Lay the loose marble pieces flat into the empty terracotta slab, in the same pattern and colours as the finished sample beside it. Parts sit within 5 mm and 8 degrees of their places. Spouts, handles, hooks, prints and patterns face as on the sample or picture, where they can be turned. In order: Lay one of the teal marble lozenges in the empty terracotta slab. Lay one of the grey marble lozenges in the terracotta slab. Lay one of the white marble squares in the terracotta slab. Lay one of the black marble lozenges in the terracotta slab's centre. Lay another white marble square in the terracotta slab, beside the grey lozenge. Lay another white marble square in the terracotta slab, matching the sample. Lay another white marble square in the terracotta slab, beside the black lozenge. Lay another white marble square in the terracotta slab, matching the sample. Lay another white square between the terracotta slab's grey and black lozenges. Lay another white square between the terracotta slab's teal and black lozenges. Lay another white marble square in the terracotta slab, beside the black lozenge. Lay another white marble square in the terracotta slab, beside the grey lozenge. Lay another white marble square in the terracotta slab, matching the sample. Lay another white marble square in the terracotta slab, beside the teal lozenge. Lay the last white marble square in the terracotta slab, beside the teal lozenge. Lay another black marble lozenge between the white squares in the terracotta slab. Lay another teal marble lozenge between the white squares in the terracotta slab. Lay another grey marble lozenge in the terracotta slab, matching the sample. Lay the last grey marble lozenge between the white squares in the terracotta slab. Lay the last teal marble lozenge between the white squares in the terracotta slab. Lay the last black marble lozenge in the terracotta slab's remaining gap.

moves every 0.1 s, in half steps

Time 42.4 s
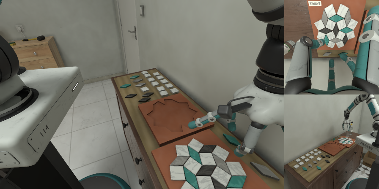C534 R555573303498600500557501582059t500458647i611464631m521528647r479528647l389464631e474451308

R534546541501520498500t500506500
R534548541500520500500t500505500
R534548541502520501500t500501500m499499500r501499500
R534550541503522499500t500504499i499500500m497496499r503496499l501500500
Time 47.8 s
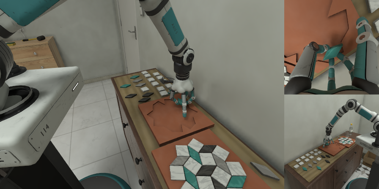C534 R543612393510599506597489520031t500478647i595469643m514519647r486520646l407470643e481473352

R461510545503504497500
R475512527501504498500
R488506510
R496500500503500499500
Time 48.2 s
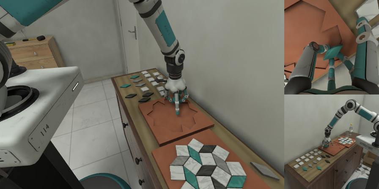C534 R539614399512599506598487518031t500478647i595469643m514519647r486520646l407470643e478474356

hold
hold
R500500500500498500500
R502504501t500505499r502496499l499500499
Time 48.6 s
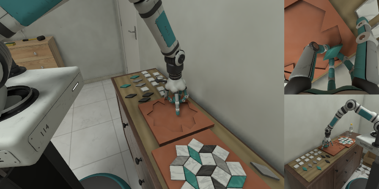C534 R539614399512599507597487518031t500478647i595469643m514519647r486520646l407470643e478474356

R501508498500498500500i501500499l498499498
R499512497t500504498i502500498m498496498l496499498
R499512497i503499498r502497499l496499498
R498506499i504499498l496499498
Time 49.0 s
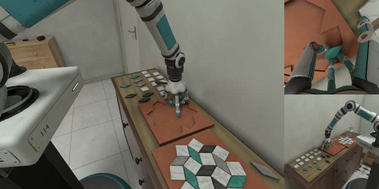C534 R539617399512599507597487519031t500477647i597468641m514519647r486519647l403468641e479476357

hold
R497498497i502499499l498499498
hold
R499498497i501500499l498499499
Rt500503499m499498499r501498499
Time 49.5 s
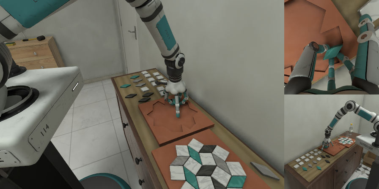C534 R539618399512599507597487519031t500477647i600467640m514519647r486519647l400467639e479476357

R498500499t500501500m500499500r500499500l501500500
Rt500499500i500500501m500501500r500501500l502501501
Rr500501500
R499496497i499500501m501501500r499501500
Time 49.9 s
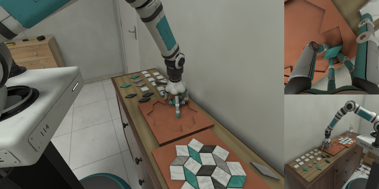C534 R539618399512599507597487519033t500476647i601467639m514520647r485520647l401468640e479477357

R499486497t500499500i500500499m501501500r499501500
R499474497t500497500i502499498m502503500r498503500
R501468492t500494500i506498495m503504500r497504500l495498497
R506470483r498503500l491497494
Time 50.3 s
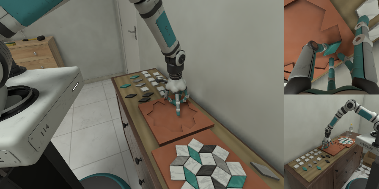C534 R539614399512599507597487519037t500474647i598468641m515522647r484522647l401468639e478474356

R519482467499498502500i513496489l490497492
R530494449499496504500l493498494
R542498430499494504500l495498495
R551498417i506498495
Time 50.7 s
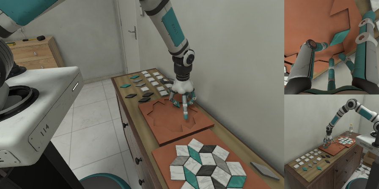C534 R546612388510599506597489522044t500470647i606466635m517524647r482524647l390464631e482473349

R556498408497496501500l498499498
R558498404497494503500
R559496402497494503500i504499496
R559498402497496503500
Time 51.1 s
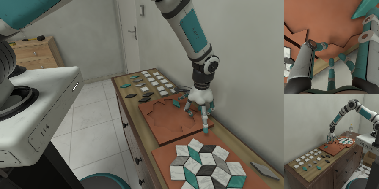C534 R559611367507600505596492526044t500470647i610464632m518524647r482524647l388463629e488475338

R559498402497496503500i503499497
R559498402497494501500i502499498
R559498402497494501500
R559498402497496503500i504499496
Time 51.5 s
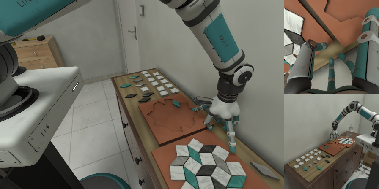C534 R573611346505600504595494530044t500470647i609465632m518524647r482524647l388463629e495481327

R559502402497496503500
R558506404497494503500
R557508406497494501500
R556508408497496501500
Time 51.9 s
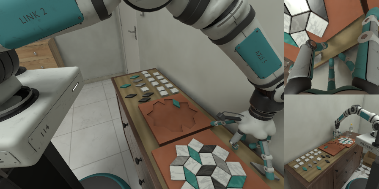C534 R586613324502600502594497534044t500470647i610465632m518524647r482524647l388463629e500492317

R548512420497496501500
R538516433497496501500
R527518452497496501500
R515518472
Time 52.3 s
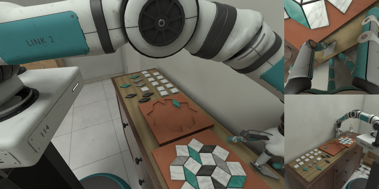C534 R595617309500600500593500537044t500470647i610465632m518524647r482524647l388463629e504507310

R507510488
R501500496
hold
R498498499
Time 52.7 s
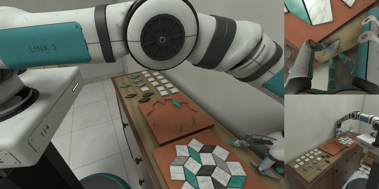C534 R596618308500600500593500537044t500470647i610465632m518524647r482524647l388463629e504510309

R498502499t500503500i503499497m499498500r502498500
R498516499500498500500t500506500m497496500r504496500
R498528499500496500500t500506500m497496500r504495500
R496522499500496500500t500506500m497496500r503495500
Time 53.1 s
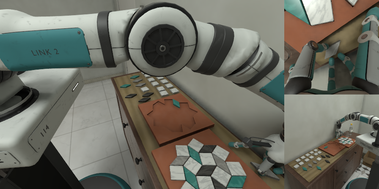C534 R596621308500600500592500538037t500474647i610465632m516522647r485522647l388463629e504514309

Rt500501500m497495500r501499500
R496504499t500500499m497495500
Rt500504498m499498499r502497498
Rt500508497i501499499m498497498r504494498l503501503
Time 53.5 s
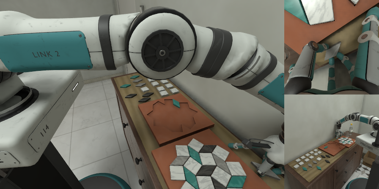C534 R596622308500600500592500539032t500474647i610465632m514518647r486520647l388463629e504515309

R494502498t500510497i497500502m498497498r503494498l506502505
R496496499t500508497i495501504m497496498l506502505
R496488499i494502505l506502505
R490474503i494502505r503494497l506502505
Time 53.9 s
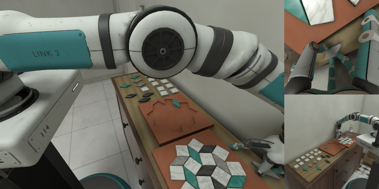C534 R596622308500600500592500539031t500476647i606465635m513519647r486520647l394465634e504514309

R481462510500502500500t500505498m499497498r502495498l506502504
R464460522499506502500i499500500l506502504
R446464535499510504500i502500498
R426470549499512504500
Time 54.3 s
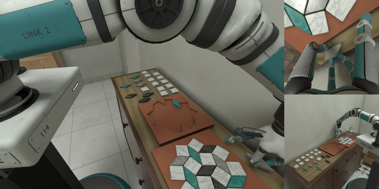C534 R589614313499600499594501535031t500476647i601467639m513519646r486520647l400467639e502498312

R411476558499512504500
R402482565500512504500t500506497
R396488570500512504500t500507497i504499497m498496498r503494497l501501501
R394492569500512504500i503499498m498495498l503501502
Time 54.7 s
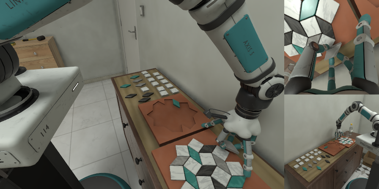C534 R571611325497600499596503527031t500476647i600468640m514519646r486520647l401468640e495479319

R394494569500514506500l504501502
R396498570500514506500i502499499l504501502
R397500568500512504500
R398502566500512504500
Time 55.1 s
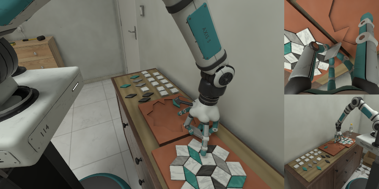C534 R545610343494600499598506516031t500476647i602467638m514519646r486519647l405469642e487468328

R403504564500512504500i499500501
R417506556500512504500
R429508546500512504500
R449510532500510504500
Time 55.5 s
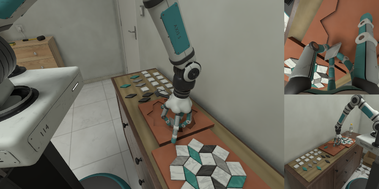C534 R526612357491600499599509507031t500476647i601467639m514519646r486519647l406469642e481464337

R468512518501506503500
R485508507
hold
hold
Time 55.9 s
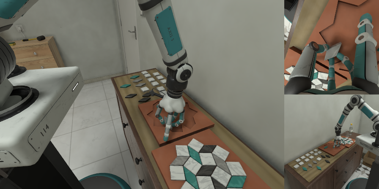C534 R522614359490599500599510504031t500476647i601467639m514519646r486519647l406469642e481464339

R500500500500494504500
R499504502499490508500i501500499m499497499
R500510500t500506498i502499498r502495498l499500499
R498514499499498502500l497499499
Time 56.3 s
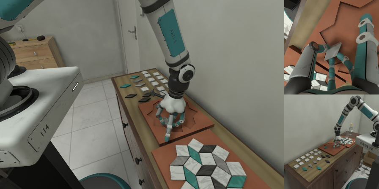C534 R522616360486599499599514508031t500476647i601467639m514519646r486519647l406469642e482466339

R499512497i499500500l496499498
R501506498l497499498
R499502497t500505497i497501502l498499498
Ri499501501l498499498
